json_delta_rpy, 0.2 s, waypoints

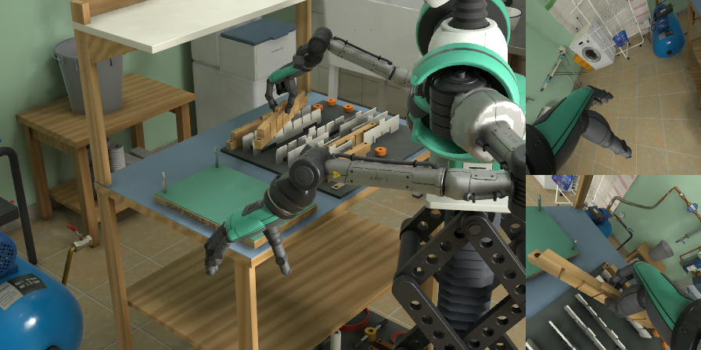R 467 -451 958, 0 -1 -100, 98 -21 0, 15, tips 15 32 124, 24 61 126, 6 62 126, -10 42 56, -22 41 51. L 336 449 1069, 0 0 -100, -100 0 0, 96, tips 15 12 123, 21 -106 124, 4 -106 125, -13 -107 122, -28 -104 102. Base. Camera 46 1548 1833, 21 -86 -47, -98 -22 -3

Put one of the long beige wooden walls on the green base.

{"right": {"position": {"x": 17.6, "y": 51.3, "z": 0.9}, "rotation": {"roll": 0.0, "pitch": 0.0, "yaw": 10.1}, "grip": 0.00, "thumb": {"thumb_x": 1.5, "thumb_y": 18.8, "thumb_z": -6.0}, "index": {"index_x": -1.7, "index_y": -9.2, "index_z": -3.1}, "middle": {"middle_x": 0.1, "middle_y": -9.3, "middle_z": -3.6}, "ring": {"ring_x": -0.2, "ring_y": 0.2, "ring_z": -0.1}, "little": {"little_x": 0.6, "little_y": -0.4, "little_z": 0.3}}, "left": {"position": {"x": -0.1, "y": 0.2, "z": 0.0}}, "base": {"forward": 0.1, "left": 0.1, "turn_left": 0.0}}
